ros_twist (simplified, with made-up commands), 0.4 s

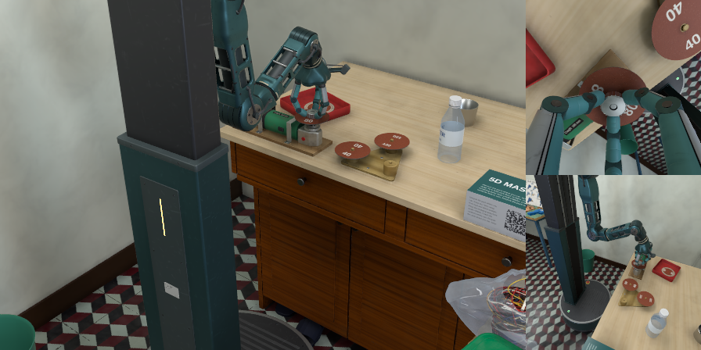R 432 -6 113, 0 0 -100, -98 -22 0, 27, tips 0 -21 151, 19 11 152, -19 11 151. Base. Camera -1111 -1014 1014, 68 52 -51, 59 -80 -3

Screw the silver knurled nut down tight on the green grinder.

twist: {linear: {x: 0.000, y: 0.000, z: 0.001}, angular: {x: 0.00, y: 0.00, z: -0.02}}
gripper: {position: 0.000}
thumb: {thumb_x: 0.000, thumb_y: -0.059, thumb_z: 0.042}
index: {index_x: 0.067, index_y: 0.041, index_z: 0.068}
middle: {middle_x: -0.065, middle_y: 0.037, middle_z: 0.063}
cmd_vel: {linear: {x: 0.000, y: 0.000}, angular: {z: 0.000}}
